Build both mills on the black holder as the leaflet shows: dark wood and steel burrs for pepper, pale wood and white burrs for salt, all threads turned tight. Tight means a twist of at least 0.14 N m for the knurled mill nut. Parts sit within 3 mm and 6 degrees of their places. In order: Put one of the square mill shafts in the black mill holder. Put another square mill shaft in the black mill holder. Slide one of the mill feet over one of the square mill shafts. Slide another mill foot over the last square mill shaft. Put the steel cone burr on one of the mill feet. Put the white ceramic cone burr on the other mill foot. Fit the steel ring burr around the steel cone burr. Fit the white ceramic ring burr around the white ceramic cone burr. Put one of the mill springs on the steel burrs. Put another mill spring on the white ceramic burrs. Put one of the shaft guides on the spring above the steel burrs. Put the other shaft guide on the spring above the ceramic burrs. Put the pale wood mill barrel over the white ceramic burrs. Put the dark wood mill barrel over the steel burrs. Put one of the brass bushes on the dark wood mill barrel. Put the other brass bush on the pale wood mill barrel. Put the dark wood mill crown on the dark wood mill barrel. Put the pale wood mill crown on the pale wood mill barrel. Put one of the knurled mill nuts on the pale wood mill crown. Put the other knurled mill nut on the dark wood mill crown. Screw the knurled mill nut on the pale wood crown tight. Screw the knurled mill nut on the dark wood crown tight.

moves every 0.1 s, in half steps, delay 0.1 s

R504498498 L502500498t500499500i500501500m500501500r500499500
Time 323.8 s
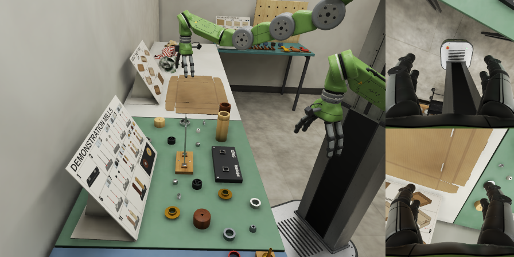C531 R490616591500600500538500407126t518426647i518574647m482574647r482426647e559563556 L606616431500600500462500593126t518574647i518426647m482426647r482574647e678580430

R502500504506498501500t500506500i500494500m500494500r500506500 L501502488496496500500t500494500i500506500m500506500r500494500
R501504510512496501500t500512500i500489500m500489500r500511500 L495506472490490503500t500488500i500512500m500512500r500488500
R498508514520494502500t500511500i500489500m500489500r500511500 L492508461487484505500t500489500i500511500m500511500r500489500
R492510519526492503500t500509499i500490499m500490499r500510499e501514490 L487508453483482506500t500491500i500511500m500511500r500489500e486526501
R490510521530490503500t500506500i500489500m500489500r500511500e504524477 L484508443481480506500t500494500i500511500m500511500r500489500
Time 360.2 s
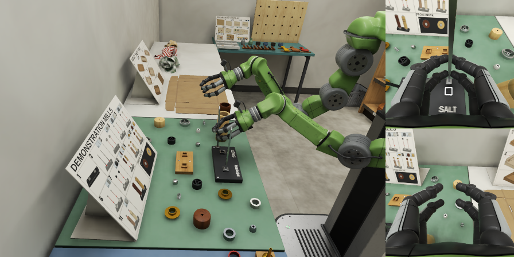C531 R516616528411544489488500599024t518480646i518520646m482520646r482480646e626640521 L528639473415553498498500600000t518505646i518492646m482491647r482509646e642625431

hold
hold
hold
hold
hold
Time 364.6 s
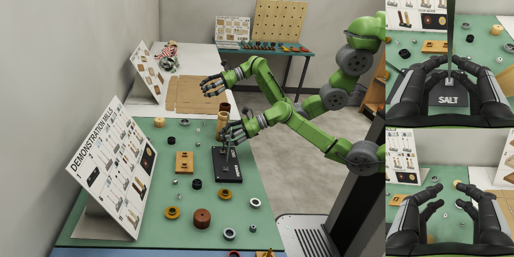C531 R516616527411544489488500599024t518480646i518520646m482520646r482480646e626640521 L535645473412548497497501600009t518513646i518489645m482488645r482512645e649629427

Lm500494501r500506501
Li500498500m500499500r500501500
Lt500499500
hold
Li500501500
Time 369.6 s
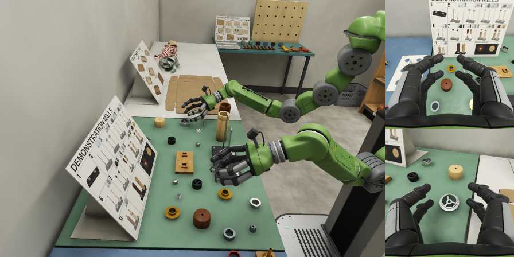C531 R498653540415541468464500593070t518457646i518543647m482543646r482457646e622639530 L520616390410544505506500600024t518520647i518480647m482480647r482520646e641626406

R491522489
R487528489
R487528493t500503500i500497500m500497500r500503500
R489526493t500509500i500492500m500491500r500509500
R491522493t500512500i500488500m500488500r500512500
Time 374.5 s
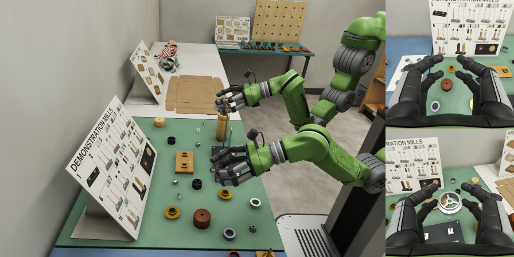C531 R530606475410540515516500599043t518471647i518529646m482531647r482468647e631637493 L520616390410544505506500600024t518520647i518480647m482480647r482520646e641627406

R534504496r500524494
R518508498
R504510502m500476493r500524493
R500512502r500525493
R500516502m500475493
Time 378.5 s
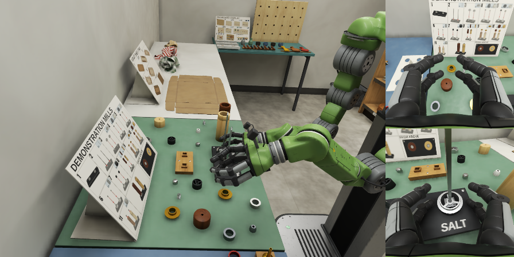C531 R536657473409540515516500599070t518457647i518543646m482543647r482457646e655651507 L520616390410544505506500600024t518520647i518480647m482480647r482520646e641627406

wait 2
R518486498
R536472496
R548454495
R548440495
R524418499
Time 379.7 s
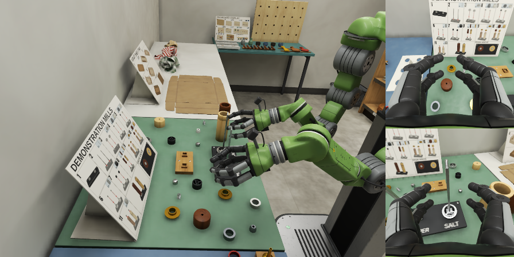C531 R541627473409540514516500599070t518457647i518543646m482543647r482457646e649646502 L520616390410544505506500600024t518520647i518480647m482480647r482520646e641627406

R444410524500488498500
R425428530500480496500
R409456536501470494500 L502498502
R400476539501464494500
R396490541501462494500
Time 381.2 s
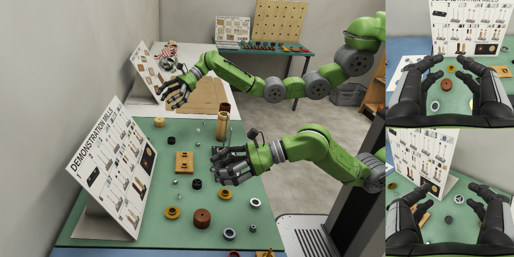C531 R475618496431553451442500582071t518457647i518543646m482543647r482457646e591609519 L520616390410544505506500600024t518520647i518480647m482480647r482520646e641627406

R502606500
R504582500
R504556500
R502528500
hold
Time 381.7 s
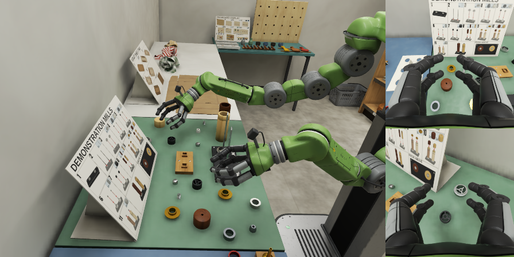C531 R474641496431553450441500581071t518457647i518543646m482543647r482457646e594615519 L520616390410544505506500600024t518520647i518480647m482480647r482520646e641627406

hold
R504498500
B501500500
B507500500
B519500500
B531500500
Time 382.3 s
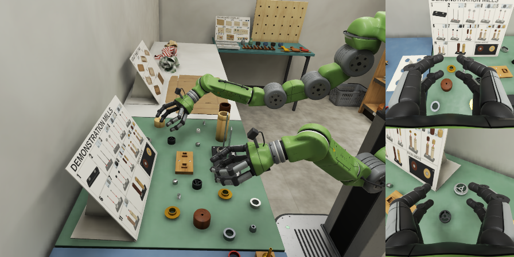C531 R474642496431553450442500581071t518457647i518543646m482543647r482457646e593616519 L520616390410543505506500600024t518520647i518480647m482480647r482520646e640627406

R492506499500500498500 B538500500
B538500500
B531500500
B518500500
hold
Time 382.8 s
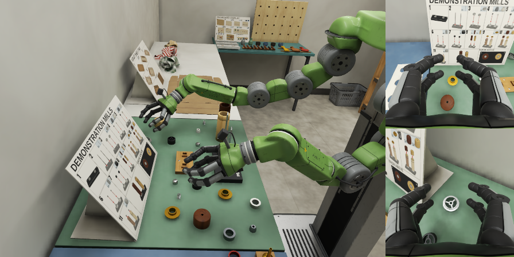C531 R454644495432554450442501581071t518457647i518543646m482543647r482457646e575615519 L500617390411544505506500600024t518520647i518480647m482480647r482520646e622627406

hold
hold
hold
hold
hold
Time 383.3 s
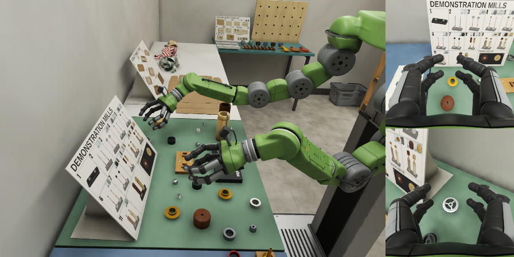C531 R455642496431553450442500581071t518457647i518543646m482543647r482457646e574615519 L502615390410543505506500600024t518520647i518480647m482480647r482520646e621627406

hold
hold
hold
hold
R502512500
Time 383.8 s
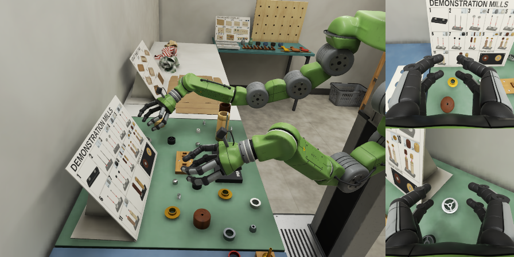C531 R454642496431553450442500581071t518457647i518543646m482543647r482457646e574616519 L501616390410544505506500600024t518520647i518480647m482480647r482520646e621627406

R502526500
R504538500
R504540500
R504538500
R504526500
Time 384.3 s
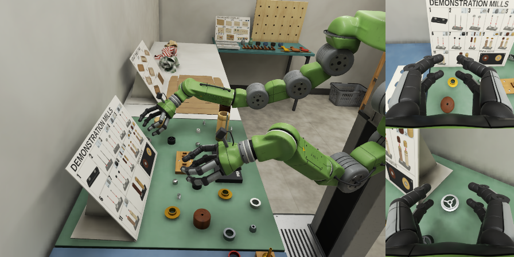C531 R454650495431553450441500581071t518457647i518543646m482543647r482457646e575617519 L500616390410544505506500600024t518520647i518480647m482480647r482520646e621627406

R504514500
hold
hold
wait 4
R502498498
hold
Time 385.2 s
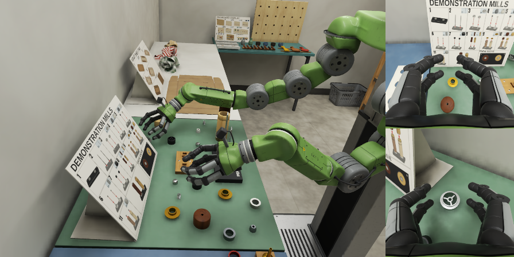C531 R455654495431553450442500581071t518457647i518543646m482543647r482457646e575617519 L501616390410544505506500600024t518520647i518480647m482480647r482520646e621627406

hold
hold
R500508496
R495520490
R491526489
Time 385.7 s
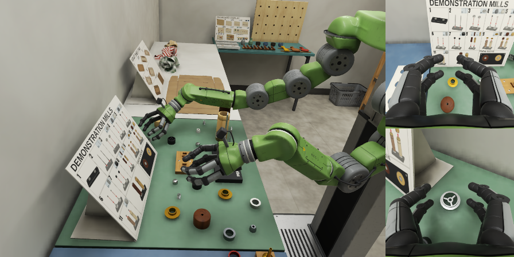C531 R454655495431553450441500581071t518457647i518543646m482543647r482457646e574617519 L501616390410544505506500600024t518520647i518480647m482480647r482520646e621627406

R489526489t500503500i500497500m500497500r500503500
R489526491t500508500i500491500m500492500r500509500
R493522493t500512500i500488500m500488500r500512500
R498512496t500507500i500493500m500493500r500507500
Rt500504499i500493499m500493499r500507499
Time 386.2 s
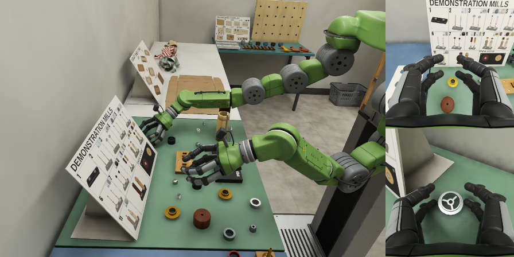C531 R451662492431553450441500581052t518467647i518534646m482535647r482466646e569611518 L500616390410544505506500600024t518520647i518480647m482480647r482520646e621627406

R504496500t500509498i500486497m500486497r500514497
Rt500514497i500480495m500479495r500521495
Rt500512497i500484496m500479495
R506494499t500495502i500508503m500496501r500503501
R510476499
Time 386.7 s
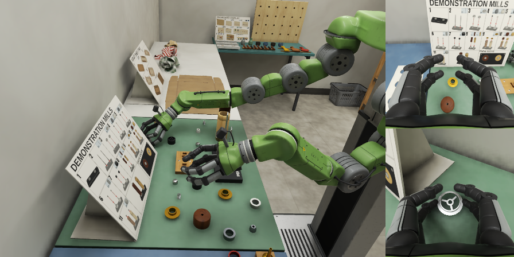C531 R451662492431553450441500581018t518481644i518515642m482532646r482468646e569610517 L501616390410544505506500600024t518520647i518480647m482480647r482520646e621627406

R518456496500504500500m500495500r500504500
R540440494500508500500m500494499r500506499
R561428489500512502500m500493499
R575420488500516502500r500507499
R579416486500518500500m500492499r500508499
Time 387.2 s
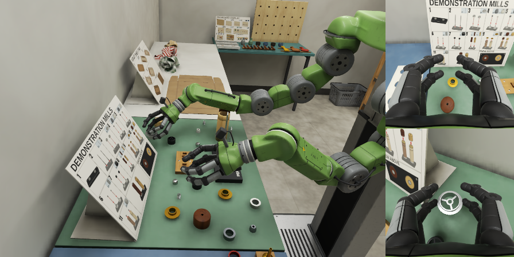C531 R460649491428553455447499585042t518471647i518529647m482533647r482467647e580623515 L500616390410544505506500600024t518520647i518480647m482480647r482520646e621627406

R577414486500516500500m500492498
R575416486498516500500m500491498r500509499
R577418484498516500500r500509498
R580420479500518498500m500490498r500510498
R583426467500518498500r500511498e535508474
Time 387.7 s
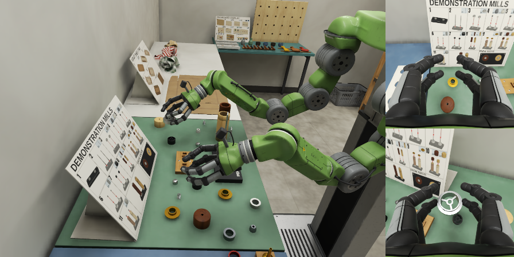C531 R480628487421552467462500592042t518471647i518529647m482532647r482467647e596631511 L500616390410544505506500600024t518520647i518480647m482480647r482520646e621627406

R584434455500518500500r500511498e535508468
R582448441500518500500m500489497r500512497e533504466
R579458431500518498500m500488497r500513497e532502458
R578470421500518498500
R578474417500516500500m500487497r500513497
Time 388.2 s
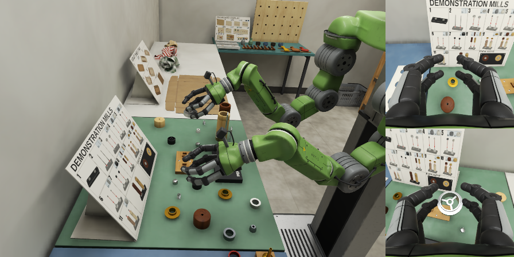C531 R501613474417553481478500598042t518471647i518529647m482532647r482468647e606633502 L501616390410544505506500600024t518520647i518480647m482480647r482520646e621627406

R579476415500516500500r500514497
R578476417502516498500m500486497
R576478419502516498500r500515497
R570478422500516500500m500485497
R556482438500512500500
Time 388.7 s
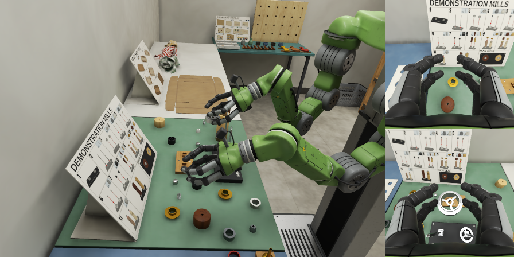C531 R521607453415553494493500600042t518471647i518529647m482532647r482468647e614632490 L501616389410544505506500600024t518520647i518480647m482480647r482520646e621627406

R540486458500508498500m500484496r500516496
R522494478500504498500m500483496r500517496
R509498493
Rr500518496
Rm500482496
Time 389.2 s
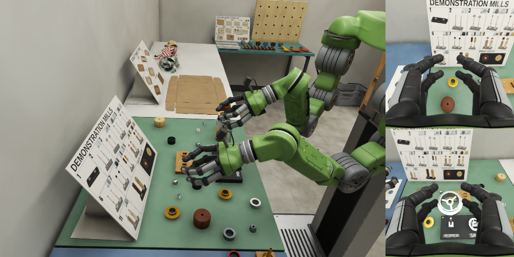C531 R528605445415553499499500600042t518471647i518529647m482532647r482468647e617629483 L501616389410544505506500600024t518520647i518480647m482480647r482520646e621627406

Rr500518495
Rm500481496r500519495
hold
R500500504m500480495r500520495
Rm500479495
hold
Rr500521495
Rm500478495
R510498501m500478494r500522494
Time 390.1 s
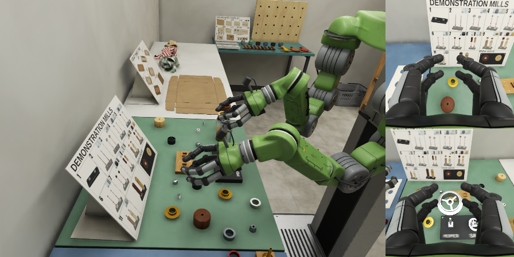C531 R528605446415553499498500600042t518471647i518529647m482532647r482468647e616629484 L501616389410544505506500600024t518520647i518480647m482480647r482520646e621627406

R522500502m500477494
R534502502
R538504502m500476494r500523494
R532504503498500500500
R516506502
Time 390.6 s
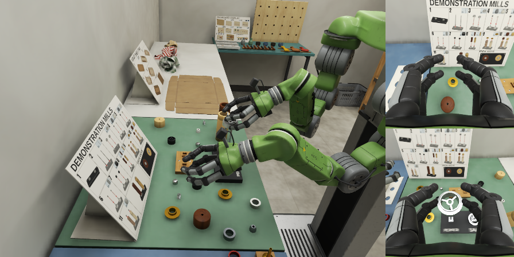C531 R534606446415553498498500600042t518471647i518529647m482532647r482468647e620631485 L501616389410544505506500600024t518520647i518480647m482480647r482520646e621627406

R506508501m500475493r500524493
R502514502r500525493
R502516502
R502518502m500474493
R502524502r500526493
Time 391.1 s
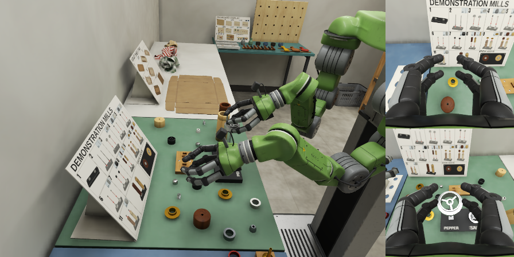C531 R536610446415553498498501600042t518471647i518529647m482532647r482468647e622633487 L500616389410544505506500600024t518520647i518480647m482480647r482520646e621627406

R502538502m500473492r500526492
R502552502
R502562502r500527492
R502570502
R502572502m500472492r500528492
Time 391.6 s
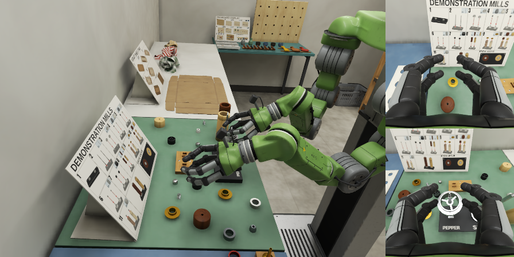C531 R536622446415553498498501600042t518471647i518529647m482531647r482468647e626637492 L501616389410544505506500600024t518520647i518480647m482480647r482520646e621627406

R502572502m500472491r500528491
R502572502
R502572502m500471491r500529491
R502572502
R502568502r500530491
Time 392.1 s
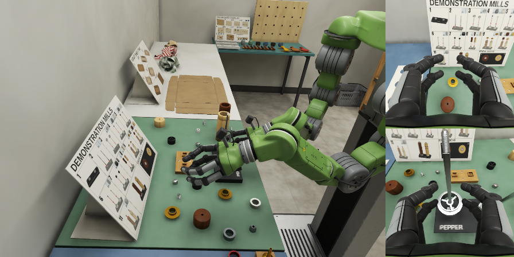C531 R535642446415553498498501600042t518471647i518529647m482531647r482468647e632643499 L501616389410544505506500600024t518520647i518480647m482480647r482520646e621627406

R502562502m500470490
R502550502r500530490
R502534502
R502522502m500469490r500531490
R502516502m500469489
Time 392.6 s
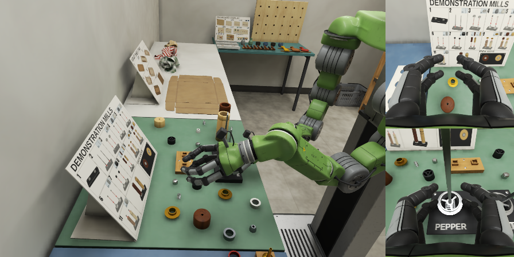C531 R535655446415553498498501600042t518471647i518529647m482531647r482469647e636646503 L501616389410544505506500600024t518520647i518480647m482480647r482520646e621627406

R502512502t500495500i500505500m500473491r500527491
Rt500489500i500511500m500479493r500520493
Rt500487500i500514500m500485495r500515495
Ri500510500m500487495r500513496
Rm500489496r500512497
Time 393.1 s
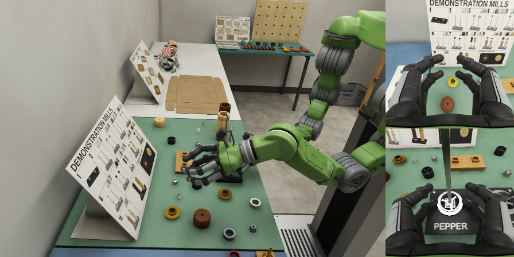C531 R535657446415553498498501600065t518459647i518540647m482532646r482468646e636646503 L501616390410544505506500600024t518520647i518480647m482480647r482520646e621627406

Rm500491497r500510497
Rm500493498r500507498
Rm500495499r500505499
Rm500497500r500503499
Rm500499500r500502500
Rm500500501r500499500
Rm500502501r500498501
Rm500504501r500496501
Rm500505501r500495501
Rm500506501r500493501
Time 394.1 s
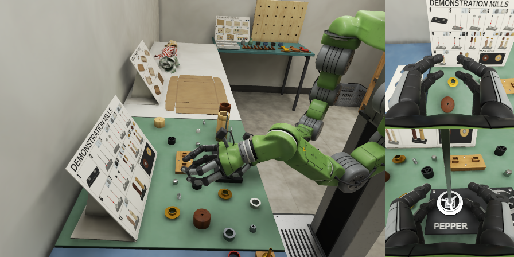C531 R536657446415553498498501600070t518457647i518543647m482535646r482464646e636646504 L501616389410544505506500600024t518520647i518480647m482480647r482520646e621627406

Rm500507500r500494500
Rm500507500
Rm500506500
Rm500505500r500499500
hold
